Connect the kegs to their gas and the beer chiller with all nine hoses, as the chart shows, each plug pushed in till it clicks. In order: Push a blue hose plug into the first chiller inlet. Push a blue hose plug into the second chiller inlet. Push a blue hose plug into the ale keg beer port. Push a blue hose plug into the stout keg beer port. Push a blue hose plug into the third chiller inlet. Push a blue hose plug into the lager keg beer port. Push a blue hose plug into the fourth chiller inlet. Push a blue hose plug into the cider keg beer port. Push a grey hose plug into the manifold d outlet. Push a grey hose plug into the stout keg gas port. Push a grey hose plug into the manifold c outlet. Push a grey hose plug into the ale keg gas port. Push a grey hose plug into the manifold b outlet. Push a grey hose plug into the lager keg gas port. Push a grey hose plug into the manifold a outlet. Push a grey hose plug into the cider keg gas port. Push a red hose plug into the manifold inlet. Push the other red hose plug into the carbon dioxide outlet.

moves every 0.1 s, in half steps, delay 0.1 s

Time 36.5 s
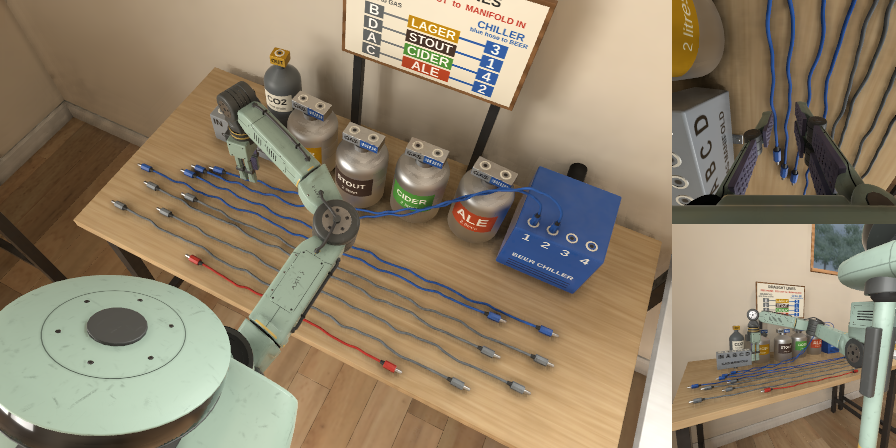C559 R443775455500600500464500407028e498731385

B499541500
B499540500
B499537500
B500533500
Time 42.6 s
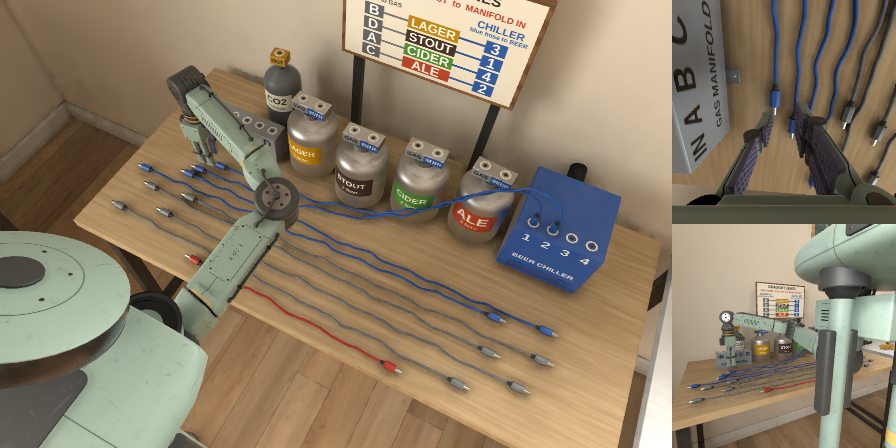C559 R418778469502600500464501407028e471733398

R547536507500512504500e528518481
R544552506499512503500e526524482
R524554503500508500500e515522490
R507550501
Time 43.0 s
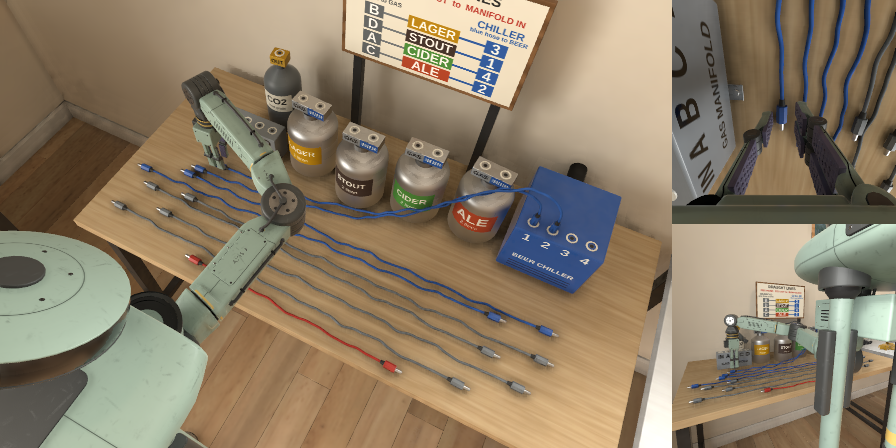C559 R425784470500600500458500409028e475736396

R503536501
R500518500
hold
hold
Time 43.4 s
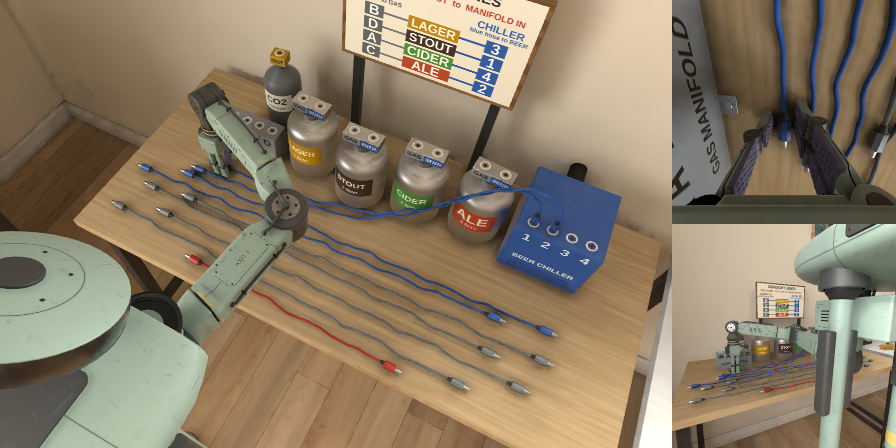C559 R425791470500600500457500410028e476740396

R500500500501500502472
hold
R500500500500500500500
hold
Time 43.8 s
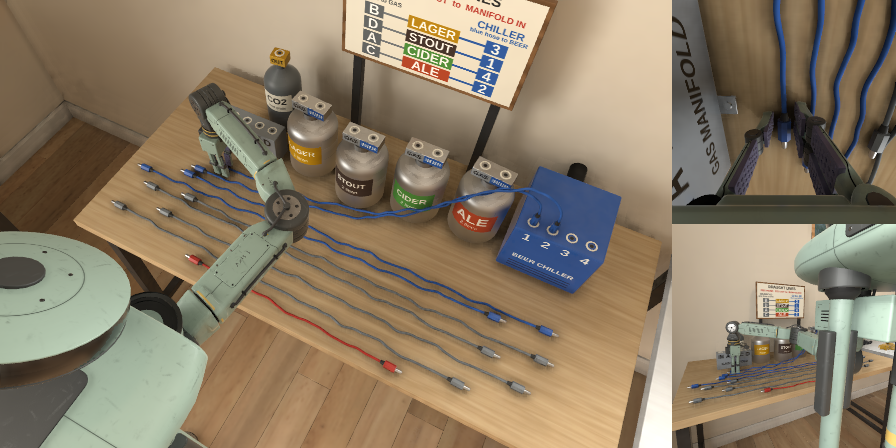C559 R426791470499600500457500410023e476740395

hold
hold
hold
hold
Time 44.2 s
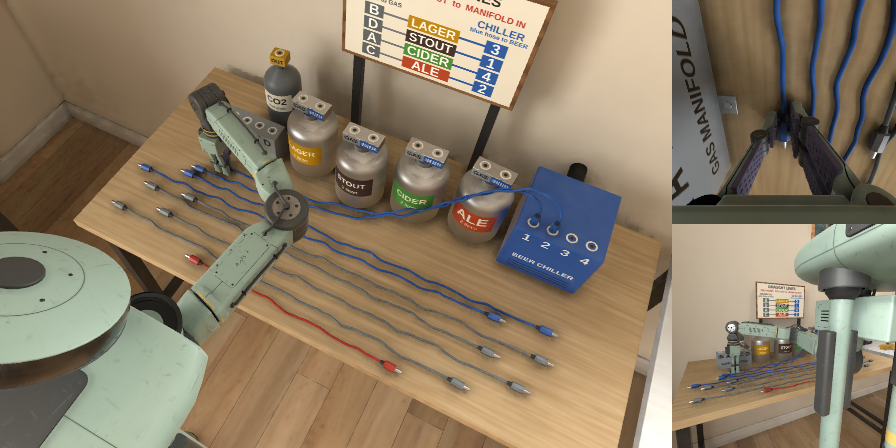C559 R425791470500600500457500410016e476740396

R503472489510490488500
R513444477521478475500
R535422464529472465500
R560420455527472461500e546426442
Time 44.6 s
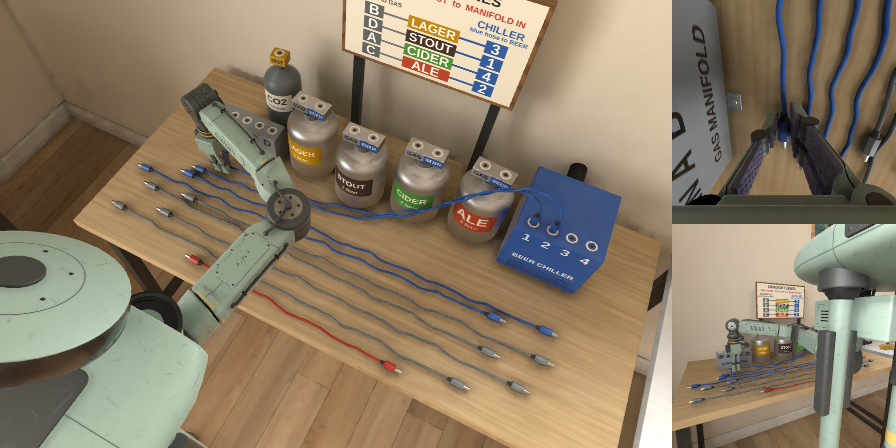C559 R426786468508599508464510407016e478736393

R585420451526474459500e555424424
R597426449524478460500e557436411
R606434449521482462500e555448403
R615440448518486461500e550454397
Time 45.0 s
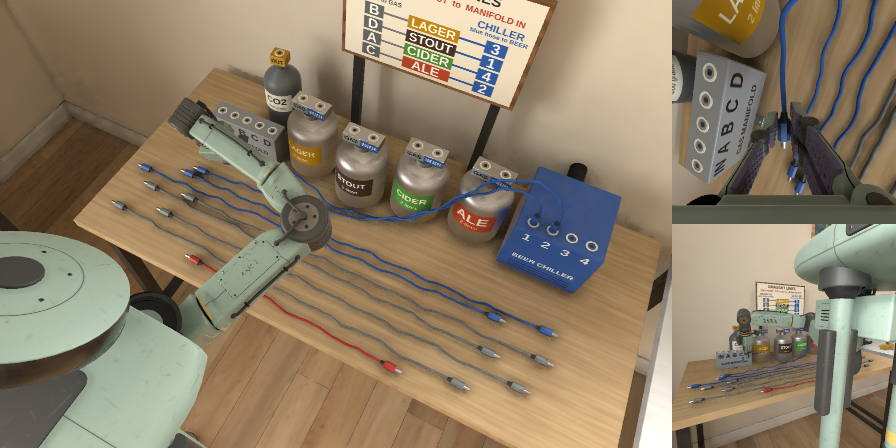C559 R442770458531590531488536407016e489722378

R621444450516488462500e546460390
R620450453515490465500e540468386
R624452453515494465500e533476383
R624454453514496466500e526484382
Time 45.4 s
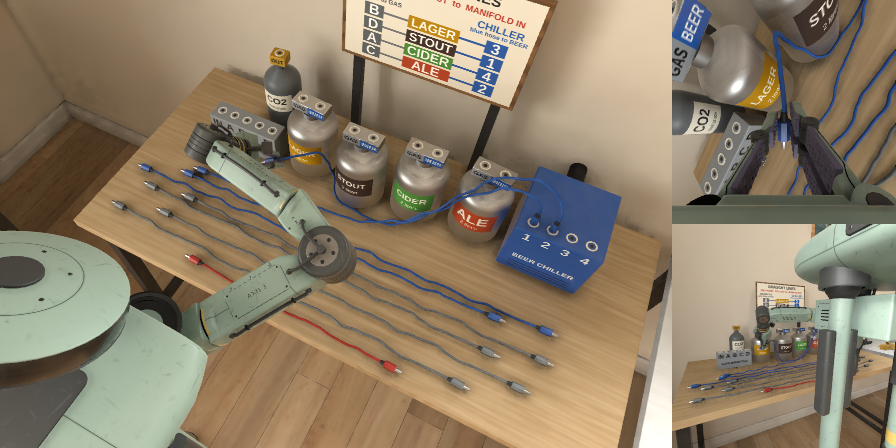C559 R466758448549574546509548413016e499714355

R627454454511496465500e527514389
R628454455509496466500e524528390
R631454456509496466500
R631450456506498465500
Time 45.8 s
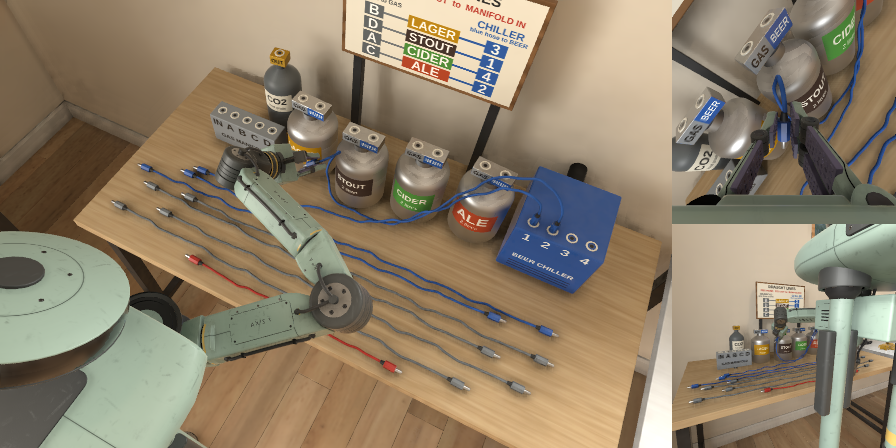C559 R496747438564554554526551418016e506716326

R632450455506498463500
R630452459505498466500e488502405
R634452459503496467500
R631452461500496466500
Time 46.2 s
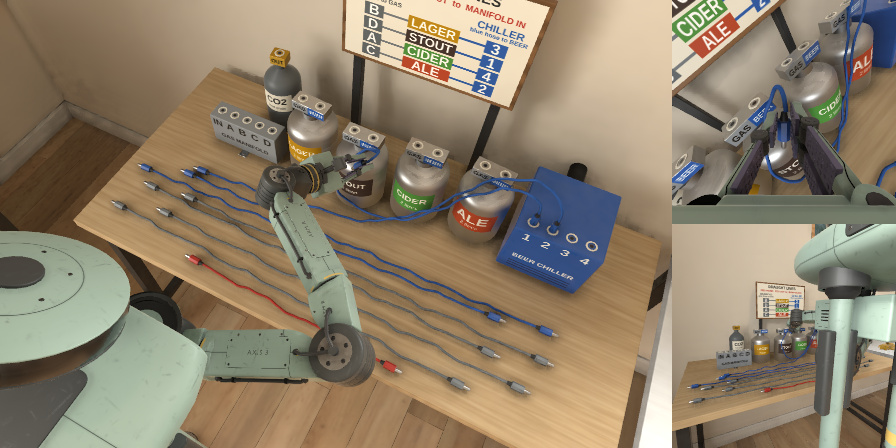C559 R520738430573537557538547420016e505716310

R633454462500494466500
R633460464498492467500e485516442
R634462468496490466500e487516455
R635466472495490464500e492516468
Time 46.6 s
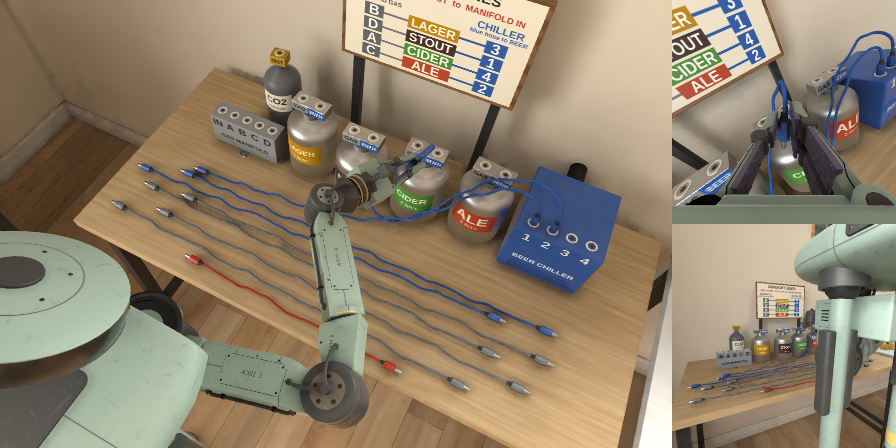C559 R551728422578518560553534422016e501719293

R634472479493488465500e500524482
R637476485490484467500
R629486496489482470500
R619494507488480473500
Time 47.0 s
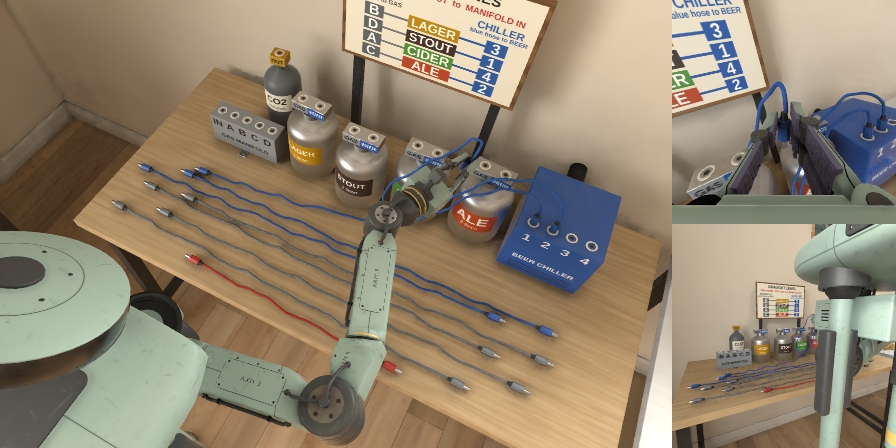C559 R579722418574504567566514426016e502723293

R595516522489482479500
R570530531493486488500
R538526525497494495500
R511512512
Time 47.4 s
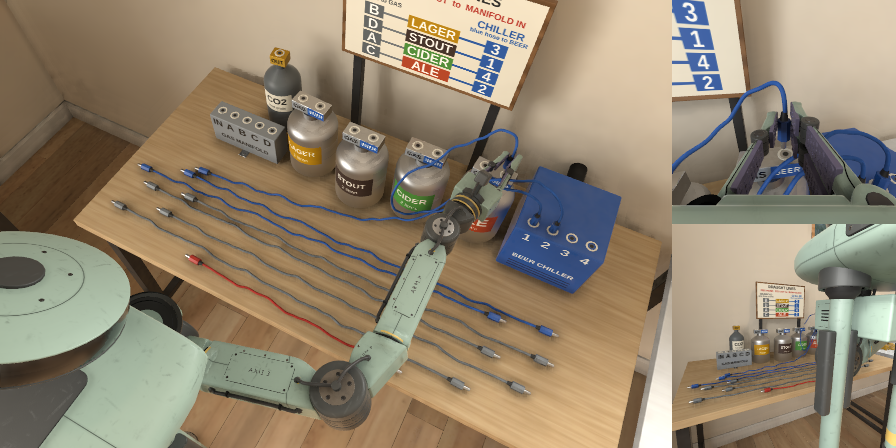C559 R596724421566499575575500434016e505728300

R500500504500500500500
hold
hold
hold
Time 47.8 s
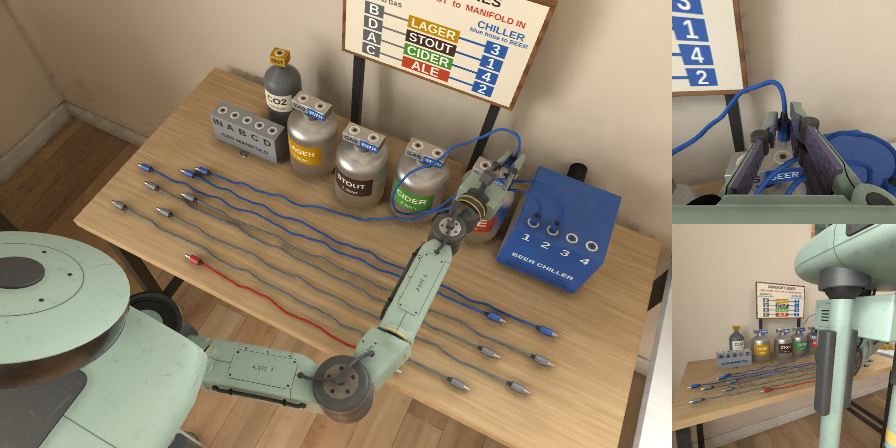C559 R597726422566499575575499434016e506729302

hold
hold
R499500503
hold
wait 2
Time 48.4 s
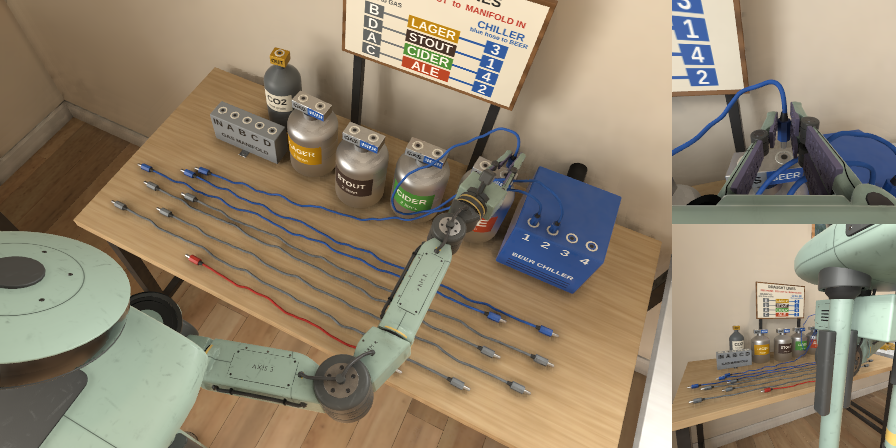C559 R597726423566499575575499434016e506729302

R498506496
R496512493501500502500
R497514495
R501512497
R500516500
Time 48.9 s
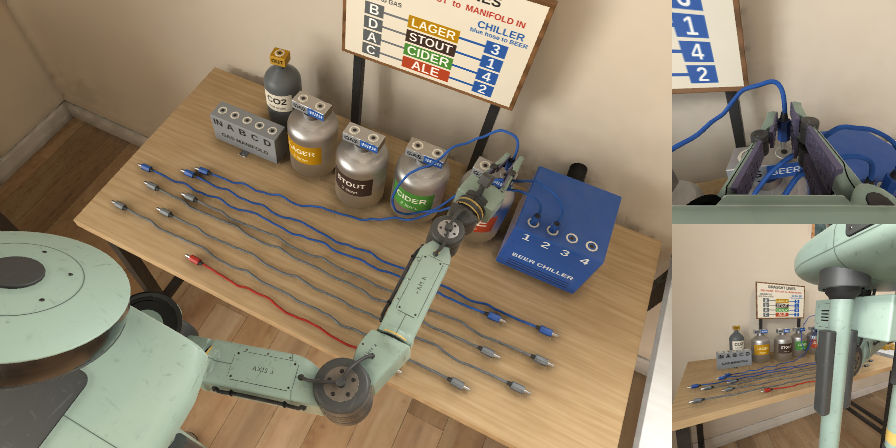C559 R597728422566499575575500434016e506731301

R500520500
R500528500498500501500
R500534500497500504500
R501538502496500505500
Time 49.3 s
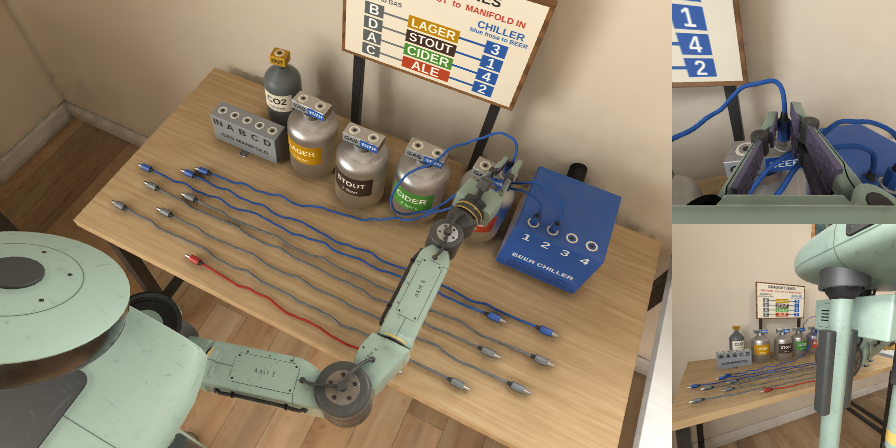C559 R597731422566499575575500434016e506734301

R500536500495500507500
R501538502
R500532500
hold
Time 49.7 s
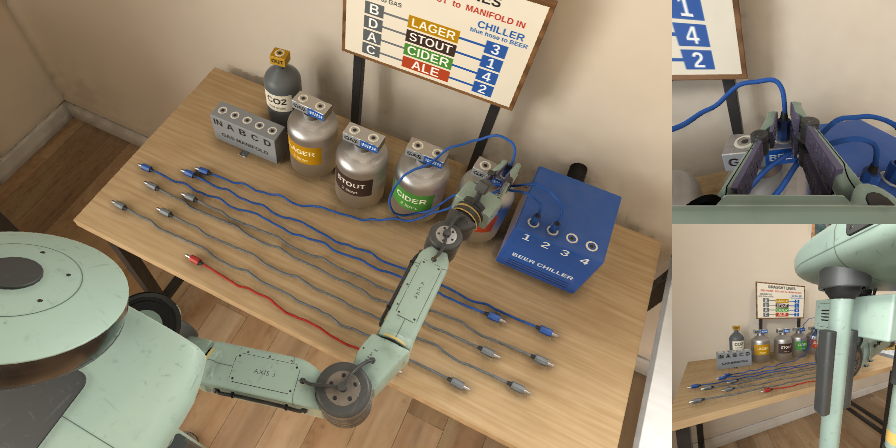C559 R597733422566500575575500434016e506735301

R500530500
R500522500497500504500
R500514500499500503500
R500506500501500502500
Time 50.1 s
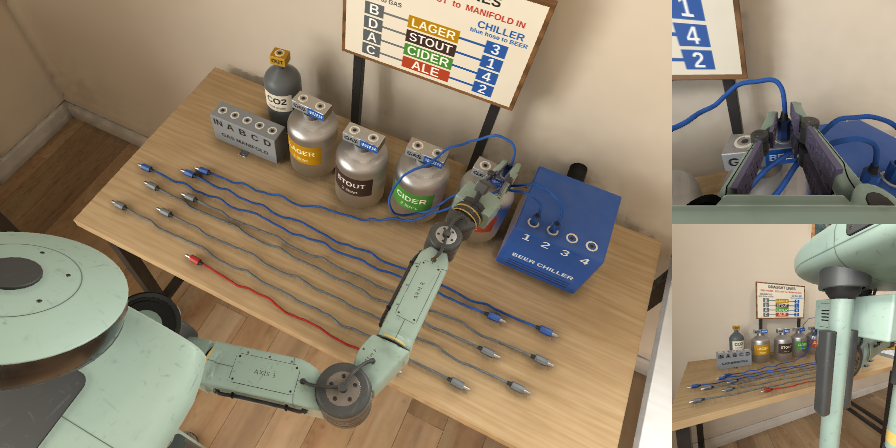C559 R597733422566499575575499434016e506736301

R500500500
R500500500501500502500
hold
hold
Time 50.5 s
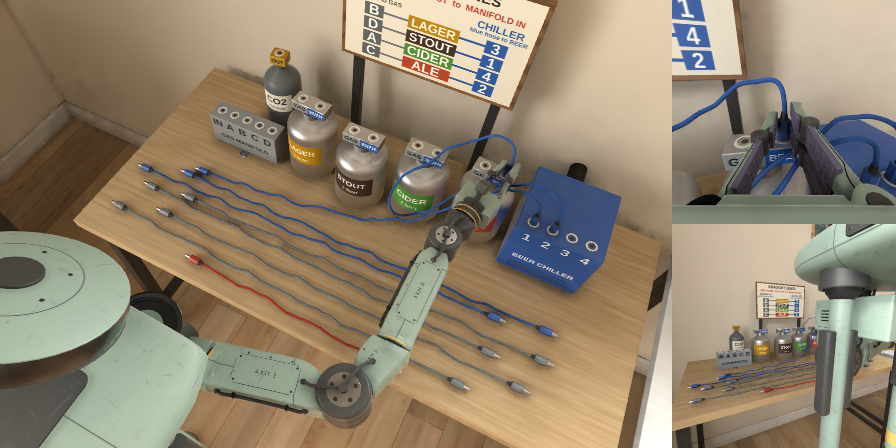C559 R597733422566499575575500434016e506736300

R500500500500500500512
hold
hold
hold
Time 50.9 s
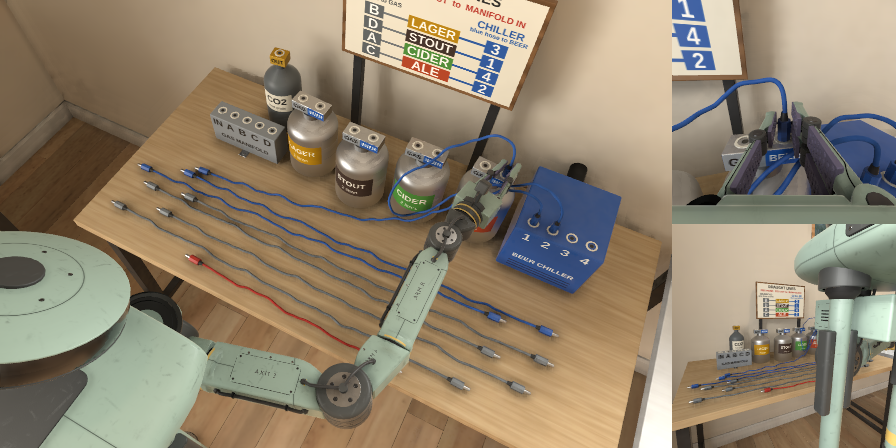C559 R597733422566499575575500434022e506735300

R496498497
R470496482501504502500
R437496465504510507500
R400498469505516518500e476478442
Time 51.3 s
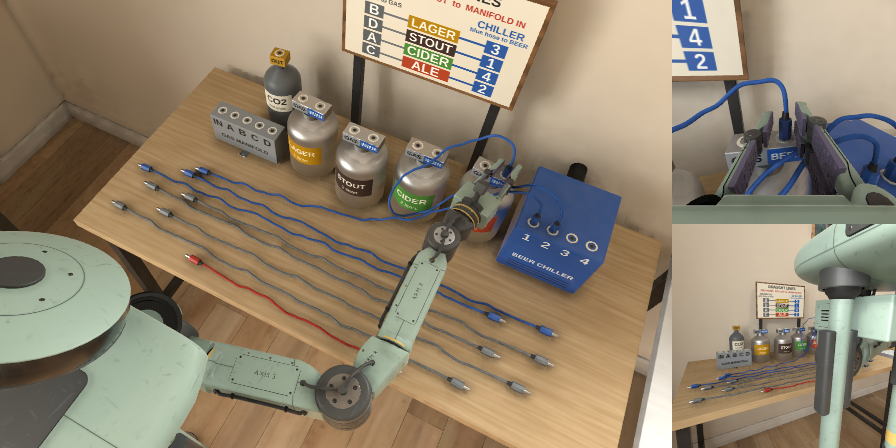C559 R595733420567500574574501433028e506735298

R378504483507518526500
R365508501506516533500
R366512512507514535500
R367512522505512536500
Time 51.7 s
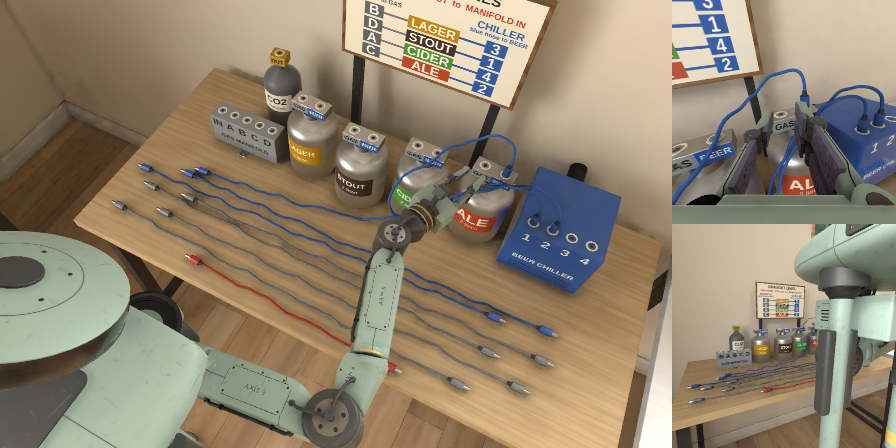C559 R572733416574508566565515425028e501730288

R366516529503510537500
R365516535501508536500
R364516538501508536500
R368518540500506534500e512464566
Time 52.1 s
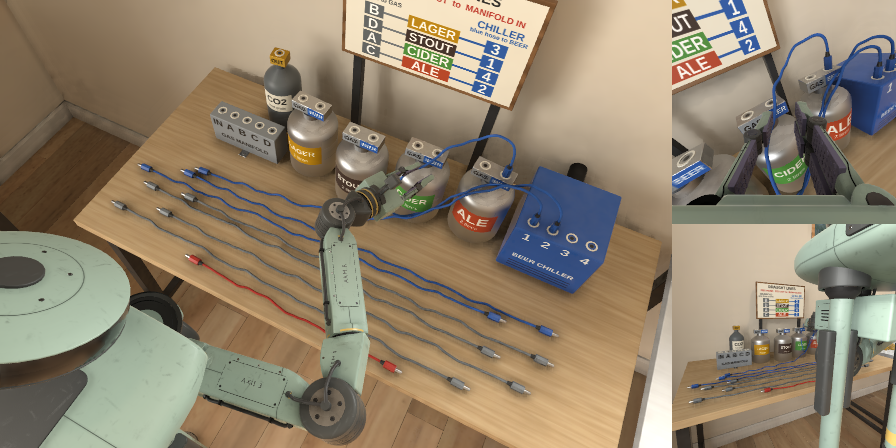C559 R544736421575525561553532422028e501723293

R365518544498504535500e513466577
R365520544498504535500e513472586
R366518546496504536500e513476593
R367520547496502536500e507478600
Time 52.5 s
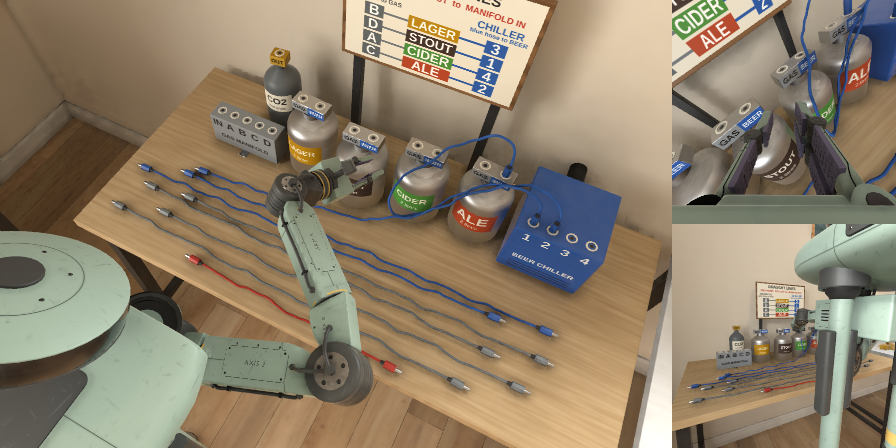C559 R514740429568544558540544420028e505715312

R365520548495502534500e502480607
R369522546494502535500e497486610
R368522549494502535500e492492613
R374522548493502533500e485496614
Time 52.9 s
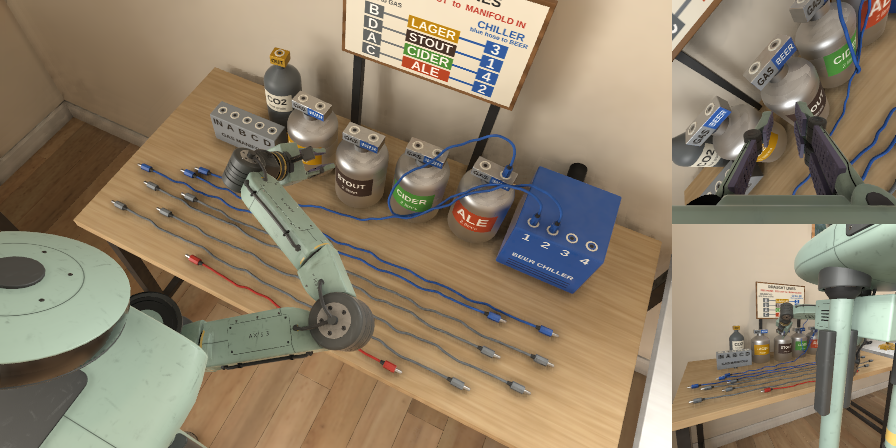C559 R490744438558560556529549418028e505713328

R373524546491502534500e476498614
R373526546488504533500e468500616
R374526548487506532500e459502616
R370528550485510532500e451508621
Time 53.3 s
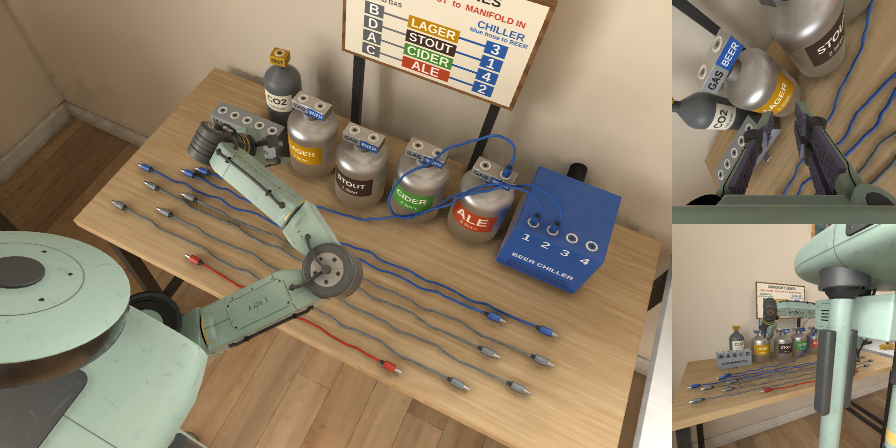C559 R460749448542577549513548413028e497712358

R374530548485512532500e445516615
R374536548483514532500e438520609
R380538547481516533500e433522601
R385544547478520532500e427530597
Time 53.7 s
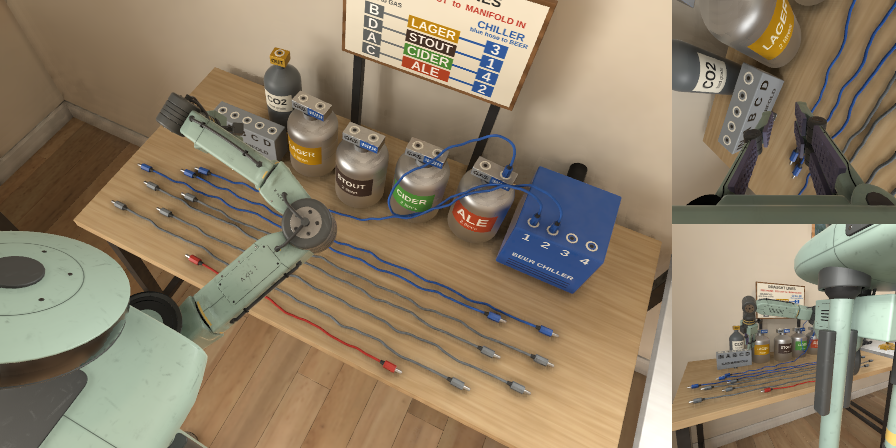C559 R437755457529588538497540408028e488714376

R390550544476524533500e425538589
R405560539474528532500e430548577
R426560532473530530500e441550560
R452558521475528525500e457546543
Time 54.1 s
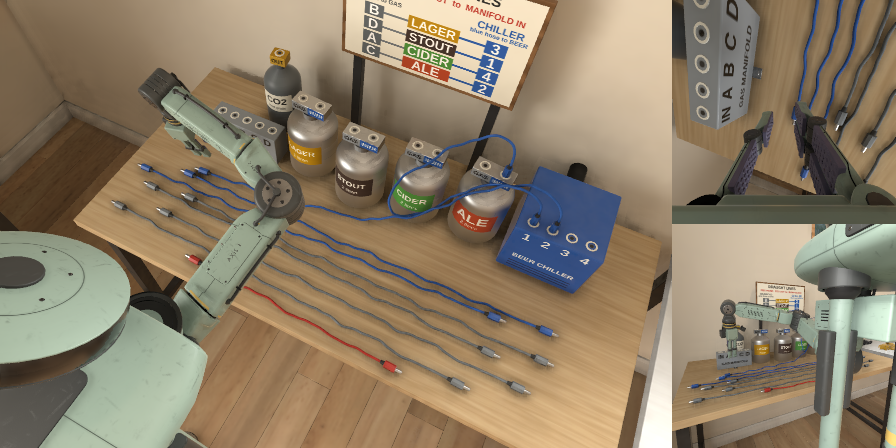C559 R415765466512598517474520406028e472722395

R476548510478524518500
R493528504488514511500
R498510501496506505500
R500500500
